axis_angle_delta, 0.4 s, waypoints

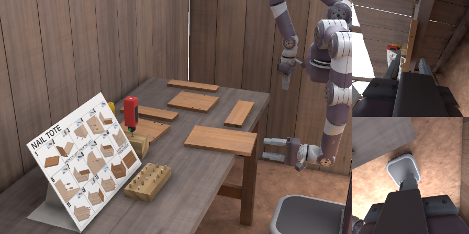R 258 -193 824, 1 0 -100, -21 -98 0, 0. L 234 334 764, 100 8 -1, -1 2 -100, 51. Base. Camera -41 1997 1663, 33 -84 -42, -93 -36 0

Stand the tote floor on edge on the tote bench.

right position: 0.0 0.0 0.0; rotation: 0.47 0.88 -0.08 0.1; gripper: 0.0
left position: 6.1 -0.3 0.4; rotation: -0.97 -0.16 0.18 0.7
base: 0.0 0.0 0.0
